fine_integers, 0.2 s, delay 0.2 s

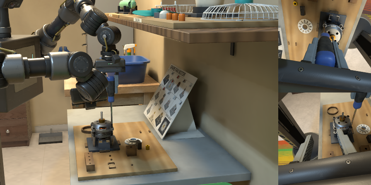R 459 -242 240, -34 81 -47, 90 42 7, 52. L 511 -78 246, 0 0 -100, -97 -26 0, 29. Base. Camera 822 -1457 558, -14 96 -22, 99 14 -1
45916,-24237,23976,-11109,-18410,-7593,5206,51065,-7783,24585,-24880,19153,13,2880,0,0,0

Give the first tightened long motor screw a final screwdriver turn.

45925,-24241,23949,-11110,-18410,-7593,5206,50646,-7969,26422,-25158,18770,-13,50,11,-2,5
